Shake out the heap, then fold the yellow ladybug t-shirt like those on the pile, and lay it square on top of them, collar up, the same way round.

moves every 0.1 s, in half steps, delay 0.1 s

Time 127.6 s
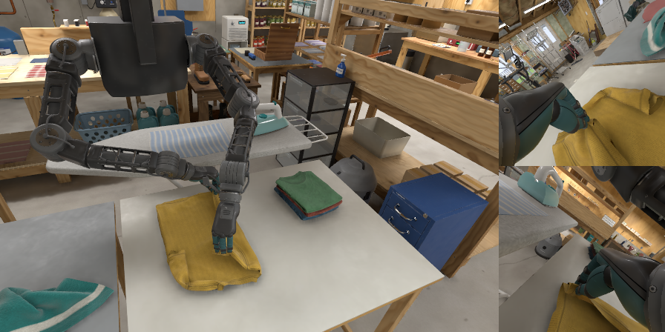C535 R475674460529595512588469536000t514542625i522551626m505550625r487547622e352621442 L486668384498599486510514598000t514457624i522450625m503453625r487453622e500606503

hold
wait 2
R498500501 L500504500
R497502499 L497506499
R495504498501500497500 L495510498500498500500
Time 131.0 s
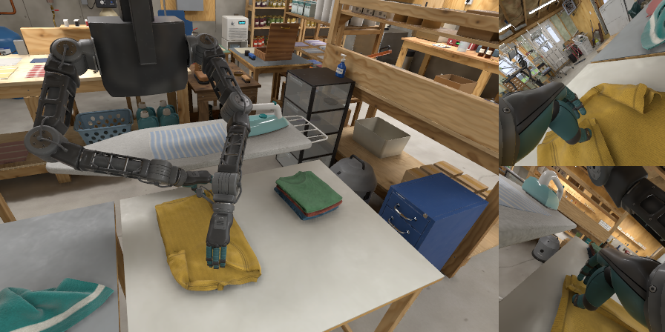C535 R470677458534593514586463535029t515525624i521569626m504569625r488569622e346623444 L482677383499599483507517598029t515475624i521431625m504431625r488431622e494610501

R494478496498500505500 L496478500502504499500
R491472495497500508500 L493472499502506499500
R489466494497500508500 L490466498502506499500
R487466495498500510500 L488464498503508501500e514480496
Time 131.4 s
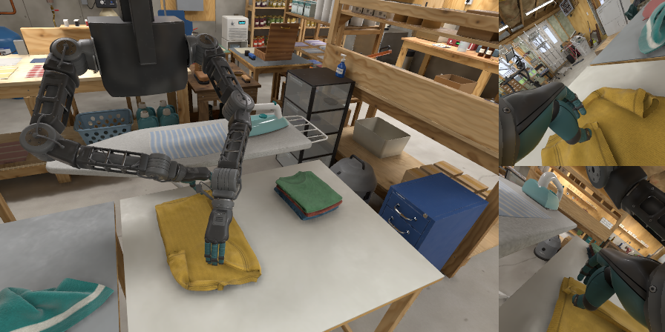C535 R468672457530595512588468535029t515525624i521569626m504569625r488569622e345619441 L481671382499599484511516598029t515475624i521431625m504431625r488431622e495608501

R483468492496500511500 L487466501503510501500
R483468490496500511500 L487470501504512498500
R479470492496500511500 L486472502502516499500
R476474491496500511500 L482474503503518501500
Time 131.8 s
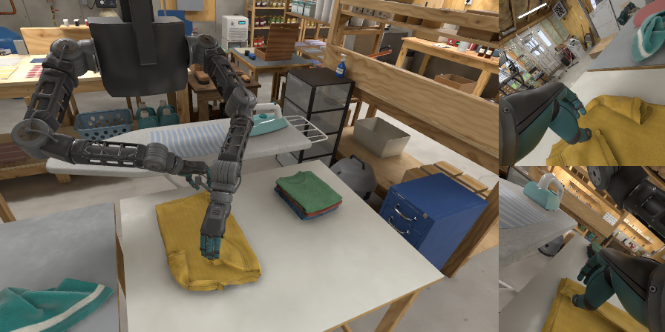C535 R465666456524597510590474536029t515525624i521569626m504569625r488569622e344615438 L478666383498599486517514598029t515475624i521431625m504431625r488431622e497605501

R475476487496500511500 L483476507503518501500
R475476487497500512500 L479476507502518499500
R469476485497500512500e486470487 L477478508502520499500
R468478486496500511500e484470487 L475480508502520499500
